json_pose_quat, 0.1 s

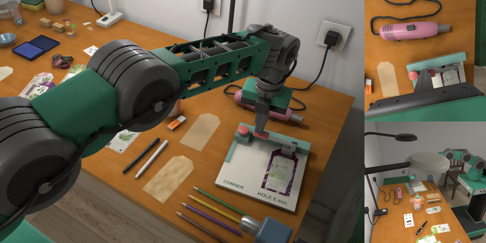R 717 -161 819, 8 1 -100, 15 -99 0, 0. Camera 100 -328 1467, 58 39 -72, 55 -84 -2
{"arm": {"position": [0.717, -0.161, 0.819], "rotation": [0.004, -0.996, -0.076, -0.039], "gripper": 0.000}}

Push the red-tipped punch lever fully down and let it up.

{"arm": {"position": [0.717, -0.160, 0.801], "rotation": [0.004, -0.996, -0.077, -0.038]}}
